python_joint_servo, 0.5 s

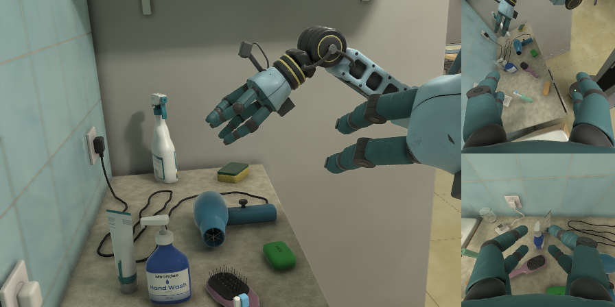R joints -11 30 27 130 -142 70 -83, 497 -400 312, 83 -2 -55, -7 -99 -7, 31, tips 19 -23 131, 19 24 132, -19 24 132, -19 -25 132. L joints 43 36 -29 106 103 -88 20, 431 54 380, -16 -81 -57, -86 39 -32, 112, tips 19 66 131, 19 -66 131, -19 -66 131, -19 66 131. Torso joints 869. Camera 670 383 524, -22 -93 -31, -97 25 -6
right.servo_j([-0.189, 0.518, 0.466, 2.268, -2.485, 1.213, -1.446])
right.gripper.move(0.031)
right.move_thumb(0.019, -0.023, 0.131)
right.move_index(0.019, 0.024, 0.132)
right.move_middle(-0.019, 0.024, 0.132)
right.move_ring(-0.019, -0.025, 0.132)
left.servo_j([0.749, 0.625, -0.506, 1.855, 1.795, -1.538, 0.344])
left.gripper.move(0.112)
left.move_thumb(0.019, 0.066, 0.131)
left.move_index(0.019, -0.066, 0.131)
left.move_middle(-0.019, -0.066, 0.131)
left.move_ring(-0.019, 0.066, 0.131)
torso.move(0.869)

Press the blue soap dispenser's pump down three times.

right.servo_j([0.106, 0.532, 0.123, 1.923, -2.717, 1.145, -1.389])
right.gripper.move(0.027)
right.move_thumb(0.019, -0.022, 0.130)
right.move_index(0.019, 0.022, 0.131)
right.move_middle(-0.019, 0.022, 0.131)
right.move_ring(-0.019, -0.022, 0.131)
left.servo_j([0.746, 0.626, -0.505, 1.859, 1.796, -1.536, 0.344])
